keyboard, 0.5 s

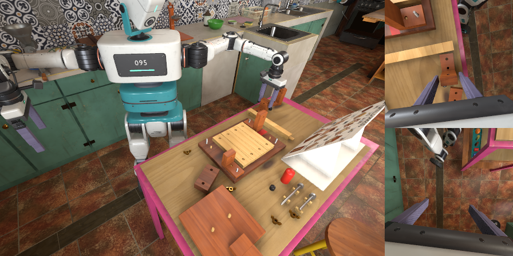R -574 503 490, 0 100 0, 48 0 -88, 128. L 434 609 887, 0 100 0, -55 0 84, 64. Base. Camera 678, 1 68 73, 100 -1 0

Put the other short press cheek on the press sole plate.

L> f1 x40
